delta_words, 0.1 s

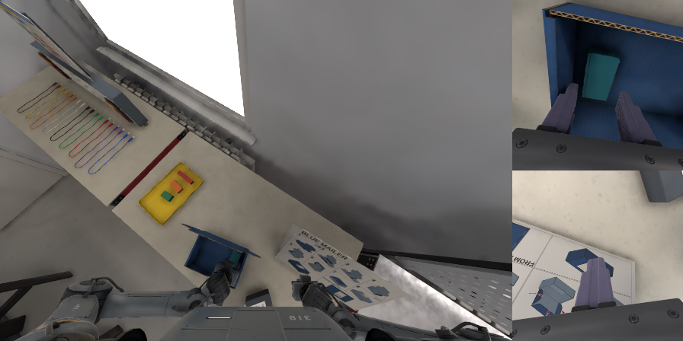R 177 810 -177, 0 100 0, -100 0 0, 0. L -112 892 -117, 9 97 22, -93 0 36, 51. Base. Head 0 69. Camera 966, 0 93 36, 100 0 0

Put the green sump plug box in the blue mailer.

R right 0 open 1 L left 10 up 39 away 4 ccw 1 open 3 B500500500
